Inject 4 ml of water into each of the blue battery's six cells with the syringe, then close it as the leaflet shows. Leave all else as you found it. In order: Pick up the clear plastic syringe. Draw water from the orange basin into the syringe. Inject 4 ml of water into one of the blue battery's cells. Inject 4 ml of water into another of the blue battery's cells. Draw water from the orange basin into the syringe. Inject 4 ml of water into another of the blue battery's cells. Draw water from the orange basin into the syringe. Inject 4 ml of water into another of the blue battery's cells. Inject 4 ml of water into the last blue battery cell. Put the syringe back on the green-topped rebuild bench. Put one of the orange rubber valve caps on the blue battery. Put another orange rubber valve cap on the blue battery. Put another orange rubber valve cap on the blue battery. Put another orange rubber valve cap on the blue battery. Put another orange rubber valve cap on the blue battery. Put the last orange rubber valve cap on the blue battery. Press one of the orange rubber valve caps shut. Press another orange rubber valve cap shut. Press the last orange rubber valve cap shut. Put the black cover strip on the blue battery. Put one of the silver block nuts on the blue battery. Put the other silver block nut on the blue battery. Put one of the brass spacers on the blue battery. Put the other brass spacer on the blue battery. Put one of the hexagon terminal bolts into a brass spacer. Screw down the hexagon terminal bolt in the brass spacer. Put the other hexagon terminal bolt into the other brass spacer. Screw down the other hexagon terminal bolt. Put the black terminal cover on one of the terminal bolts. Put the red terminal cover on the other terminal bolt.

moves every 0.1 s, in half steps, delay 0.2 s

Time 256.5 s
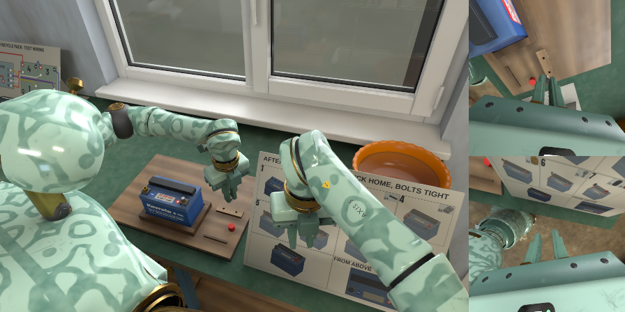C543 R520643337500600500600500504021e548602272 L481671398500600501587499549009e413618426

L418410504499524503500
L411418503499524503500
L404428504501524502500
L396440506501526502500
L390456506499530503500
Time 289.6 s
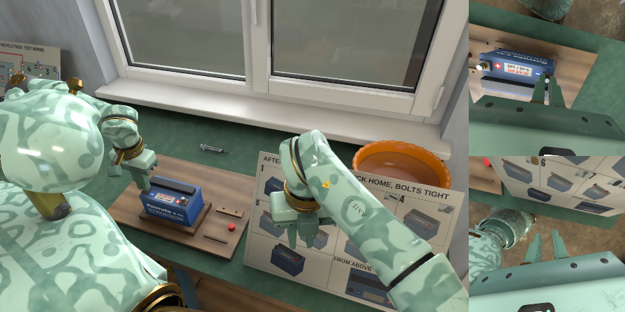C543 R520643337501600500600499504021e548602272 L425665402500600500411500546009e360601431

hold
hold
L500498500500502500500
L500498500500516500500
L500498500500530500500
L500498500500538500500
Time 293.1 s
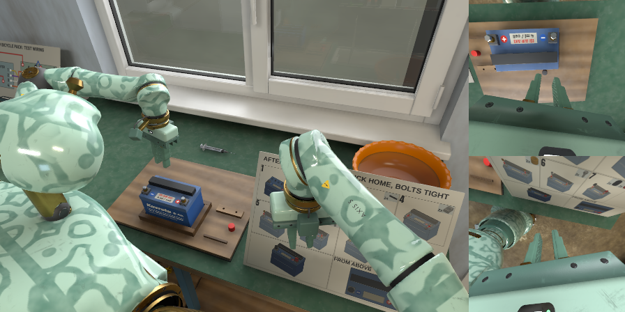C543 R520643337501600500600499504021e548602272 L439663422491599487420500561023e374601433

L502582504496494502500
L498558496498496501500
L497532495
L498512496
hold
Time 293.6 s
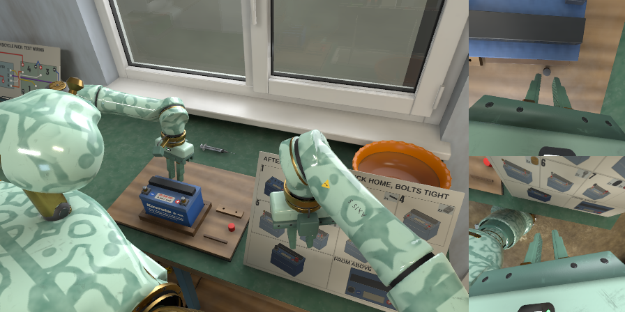C543 R520643337501600500600499504021e548602272 L441684425488598482417500556023e378611435

hold
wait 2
L499498498500498500500
hold
hold
L499508498
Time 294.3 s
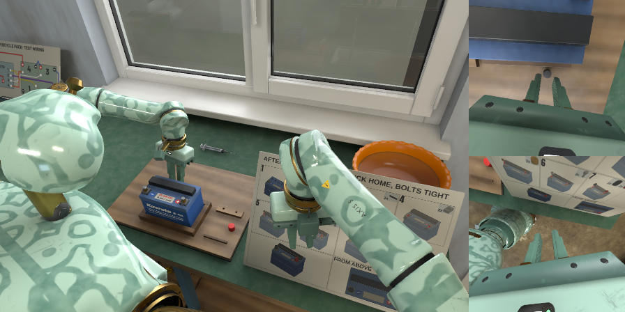C543 R520643337501600500600499504021e548602272 L441684424488598482417500555023e378611435

L496518497
L496524495502502499500
L495526494
L497522493
L498514496
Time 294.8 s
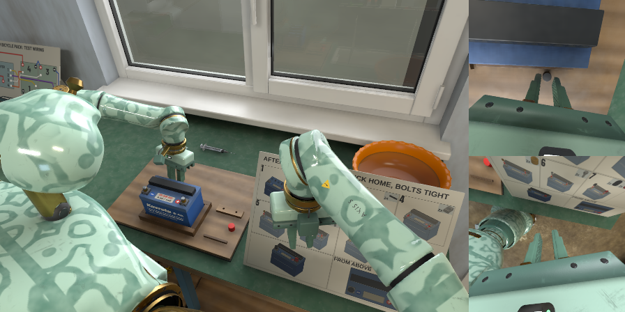C543 R520643337501600500600499504021e548602272 L440689424488598483417500556023e377614435

L499506498
hold
hold
L499500498500500500477
hold
hold
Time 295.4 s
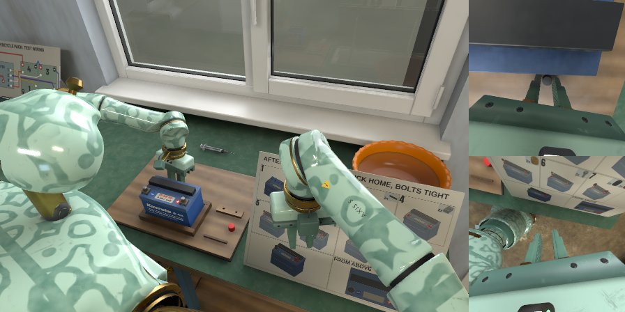C543 R520643337501600500600499504021e548602272 L440691423488598483417500556017e378615435

hold
L500494500
L501478502500496500500
L502458504500494500500
L501426506500492500500
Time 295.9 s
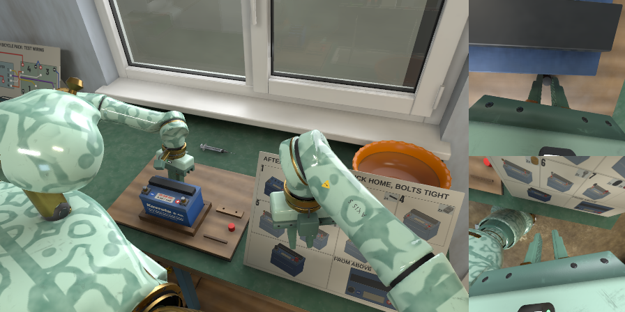C543 R520643337501600500600499504021e548602272 L440690423489598483416500555017e377614435

L499398503500488500500e486444494
L490388489500484500500e478442491
L479392470498480501500e468450489
L461416448498474501500
L447446428498470501500
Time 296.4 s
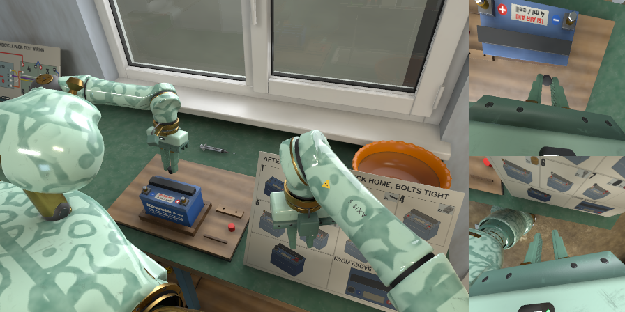C543 R520643337500600500600500504021e548602271 L438662420492598482409500541017e371601433

L444482420498470501500
L449510427498470501500
L466520448498476501500
L481516469498484501500
L491508486498492501500
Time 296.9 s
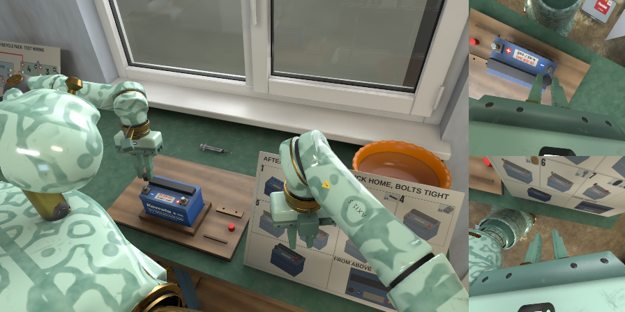C543 R520643337500600500600500504021e548602271 L426660403497598480401500517017e357602431

hold
L499500498
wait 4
L500500500
L502504499
L502506499
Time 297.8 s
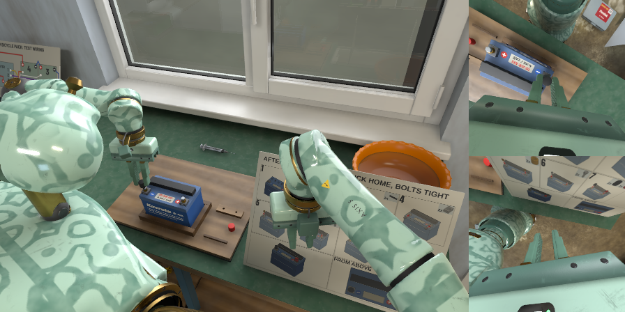C543 R520643337501600500600499504021e548602271 L425661402497598479401500515017e356603431

L500508500
L500510500
L500510500
L499510498
L499510498
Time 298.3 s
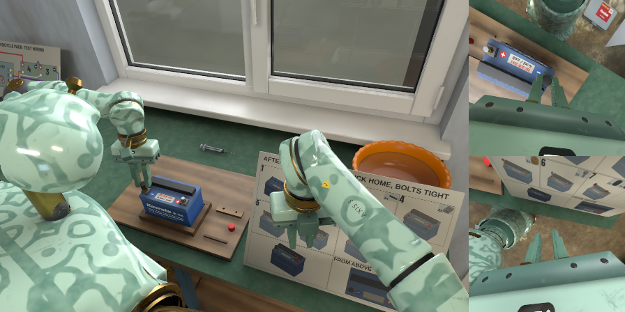C543 R520643337501600500600499504021e548602271 L425663402497598479401500515017e357605431

L499510498
L500510500
L500508500
L500510500
L500512500
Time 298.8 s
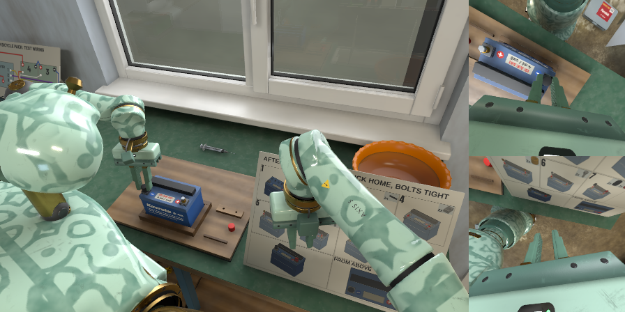C543 R520642337501600500600499504021e548602271 L425665402497598479401500515017e357606432

hold
L500500500
hold
hold
hold
hold
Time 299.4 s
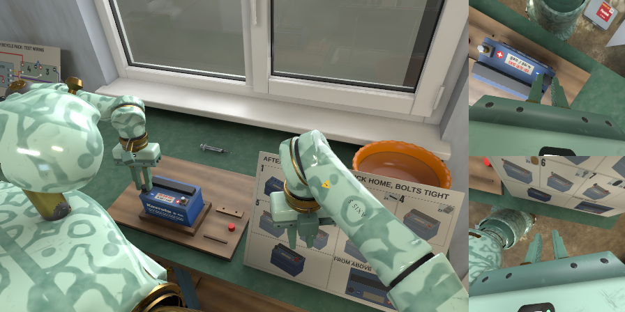C543 R520643337501600500600499504021e548602271 L425666402497598479401500515017e357606432

hold
hold
L500498500500500500510
L500498500500500500507
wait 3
L499492498
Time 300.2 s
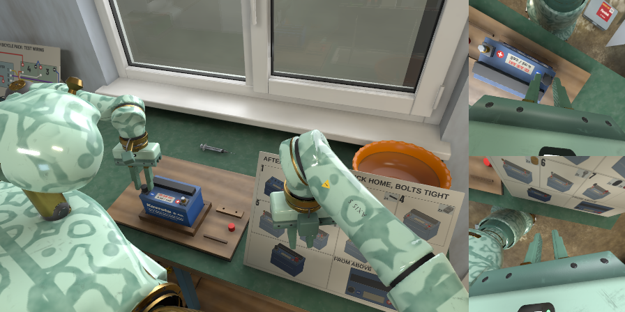C543 R520643337501600500600499504021e548602271 L425665402497598479401500515024e357606432

L499480498500496500500
L504468498500484500500
L512462497500466500500
L528464489497442499500
L544470481497424499500
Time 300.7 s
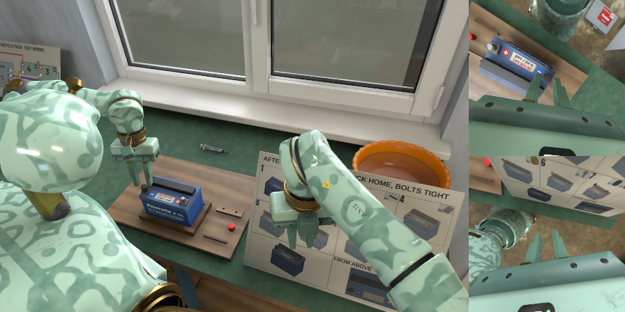C543 R520643337501600500600499504021e548602271 L427659402500598479400500502024e357604431

L562480472497416499500
L578488464496414497500
L590498461496414497500e582496509
L597510458496412497500e600498505
L603526457498412496500
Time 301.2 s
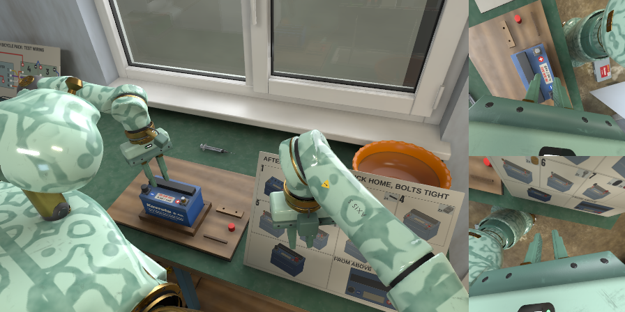C543 R520643337501600500600499504021e548602272 L445655394516597483427500431024e371603433

L602540458500412496500
L596556465500412496500
L590572474499414494500
L575586486502418495500
L559590494502426495500
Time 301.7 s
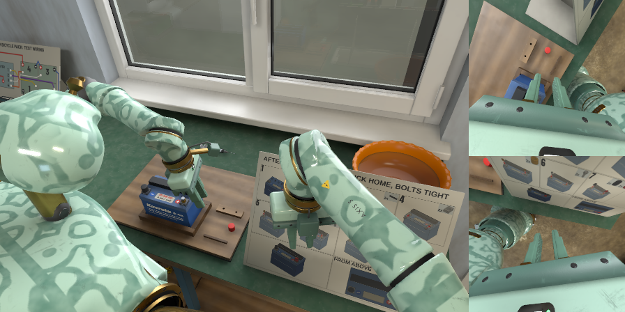C543 R520643337501600500600499504021e548602272 L472668384525597500502499400024e402609430

L539572499502446495500
L520550504501468497500
L507524505502484499500
L501508502
hold
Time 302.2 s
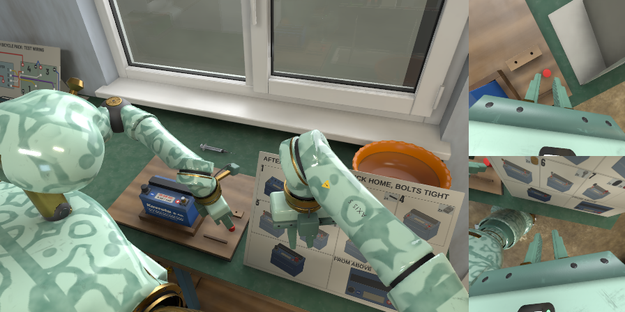C543 R520643337501600500600499504021e548602272 L481684384524596512545500410024e415619425

hold
hold
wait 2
L503514501
L508528503499502498500
L509530505
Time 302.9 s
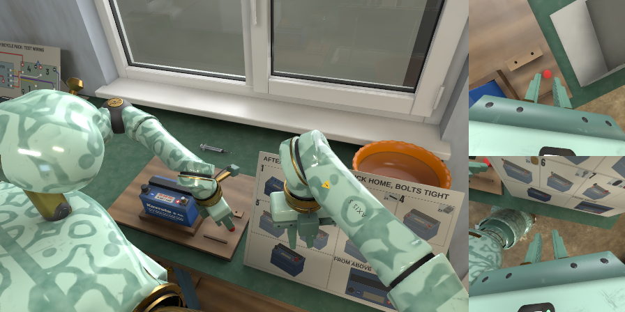C543 R520643337501600500600499504021e548602272 L482686384524596512545500411024e415620425

L506524504
L503514501502500499500
hold
hold
hold
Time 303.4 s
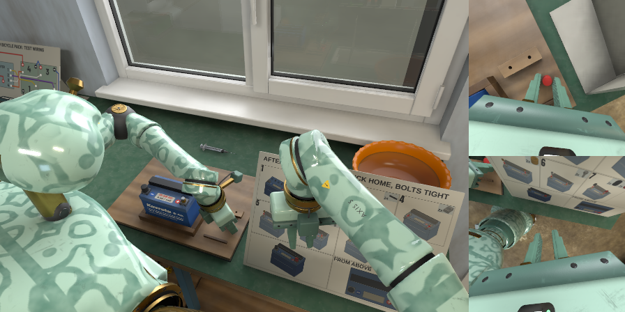C543 R520643337501600500600499504021e548602272 L483691385525596512544500410024e415624424

L499498498500500500476
hold
hold
hold
L497492499500494500500
L493480499500486500500
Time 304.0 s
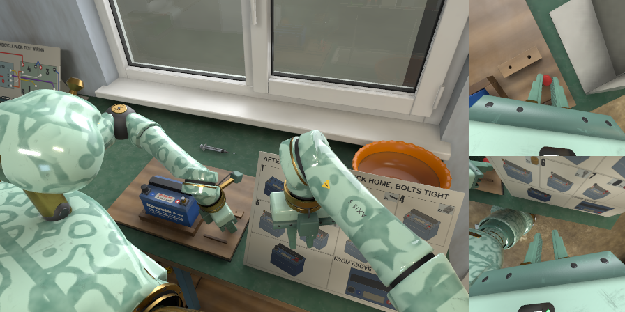C543 R520643337501600500600499504021e548602272 L483691384525596512544500410017e416624424

L481456498498474501500
L465428497498456501500
L451410499501444502500
L438402501501438502500
L427404506501432502500
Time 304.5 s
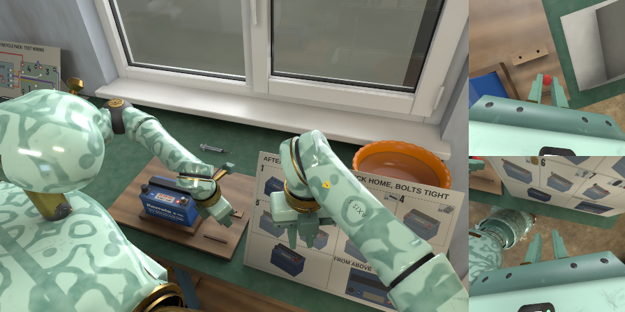C543 R520643337501600500600499504021e548602272 L478679384521596518566499425017e414615425

L421412511501426502500
L424438517499424503500
L434474521499424503500
L453502518499434503500
L473514513501454502500
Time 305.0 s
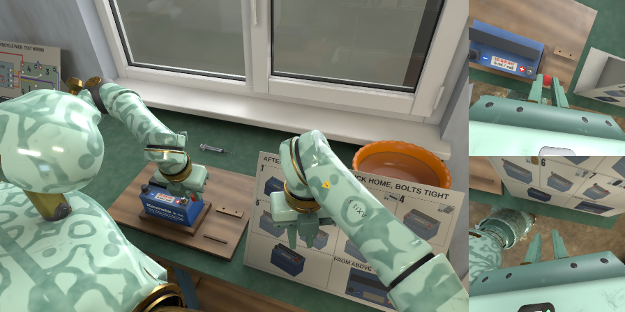C543 R520643337501600500600499504021e548602272 L459658387506596527598499481017e407604427

L488514508501474502500
L495508503
hold
hold
hold
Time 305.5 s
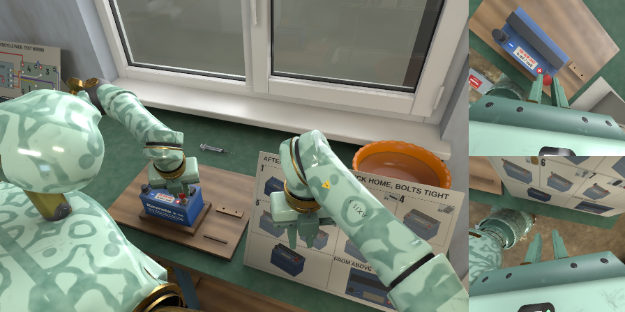C543 R520643337501600500600499504021e548602272 L453661390497596527599500511017e406606428

hold
L500498500
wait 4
L500504500
L498506501
L498508501
L500508500
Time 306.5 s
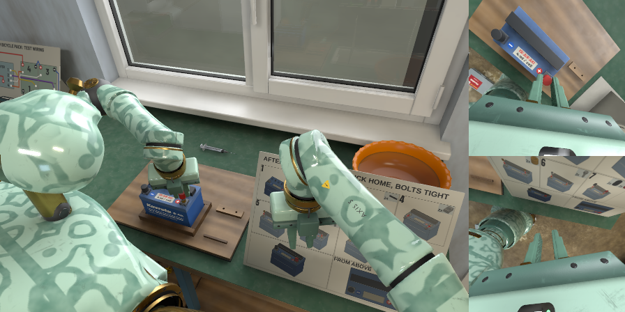C543 R520643337501600500600499504021e548602272 L453661390497596527599500511017e406607428

L500510500
L500510500
L500510500
L499510498
L499510498
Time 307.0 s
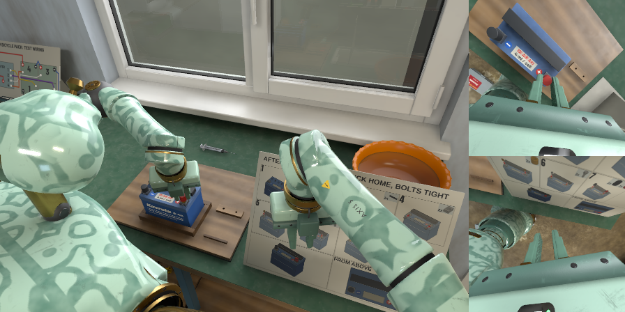C543 R520643337501600500600499504021e548602272 L454664390497596527599500511017e406609428

L500508500
L500510500
hold
hold
hold
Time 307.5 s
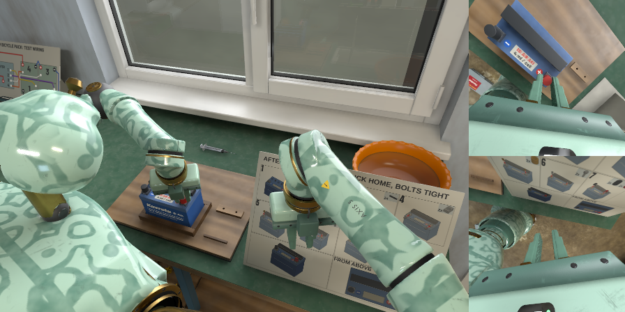C543 R520643337501600500600499504021e548602272 L453665390496596528599500511017e407609428

hold
L500504500
L500500500500500500510
L499498498500500500507
L499498498
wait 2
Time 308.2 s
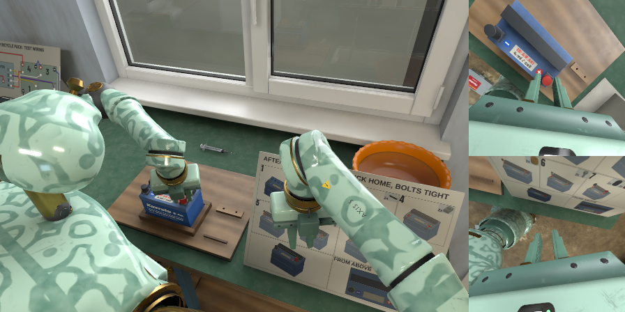C543 R520643337501600500600499504021e548602272 L453665390496596528599500511024e407609428

L500492500
L498482501
L490468503
L478454509497500499500
L456444524493500499500
L435440536488500497500
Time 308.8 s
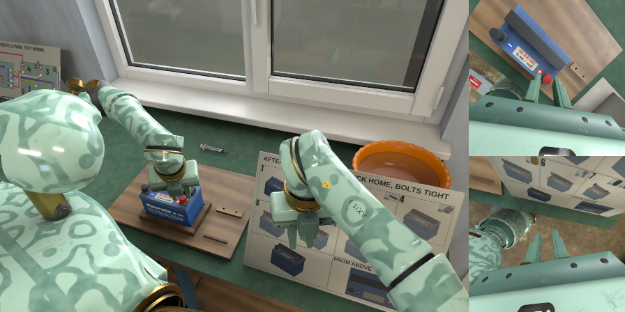C543 R520643337501600500600499504021e548602272 L452660391497596527599500511024e403605429

L422440544484500499500
L416442547484500499500
L415446550484500499500
L413450551482500500500
L413456551482500500500
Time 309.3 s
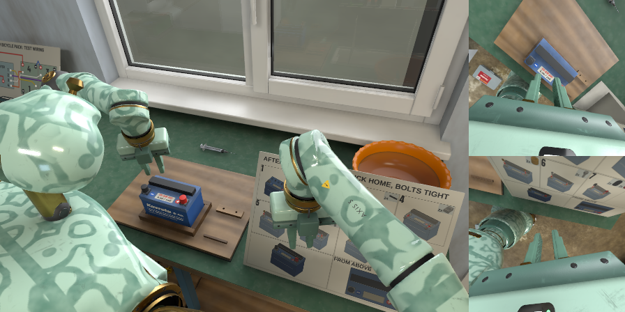C543 R520643337500600500600500504021e548602271 L433644402499599515599499511024e371601433

L419462548484500499500
L438474537489500501500
L460486524494500501500
L482494513
hold
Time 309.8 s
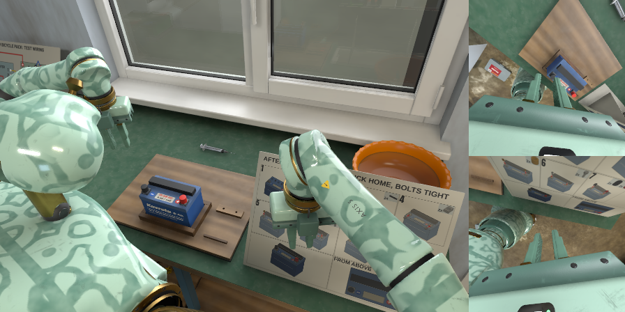C543 R520643337501600500600499504021e548602271 L413634414501600500599499511024e345603427

hold
L499500498
hold
hold
hold
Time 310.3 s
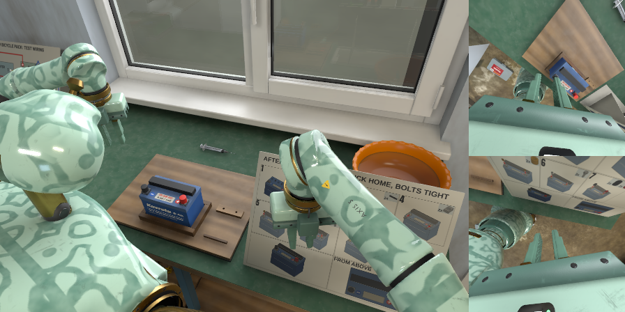C543 R520643337501600500600499504021e548602272 L412634415500600500599500511024e344603427

hold
hold
hold
hold
hold
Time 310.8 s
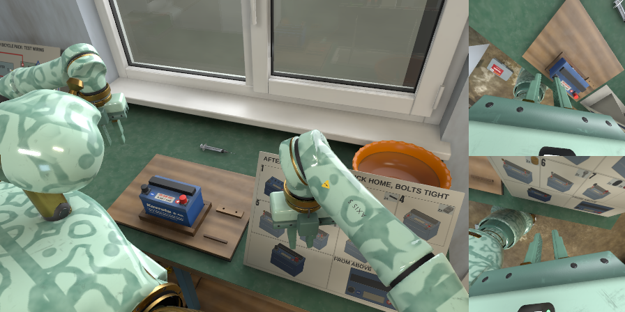C543 R520643337501600500600499504021e548602272 L412634415500600500599500511024e344603427

done
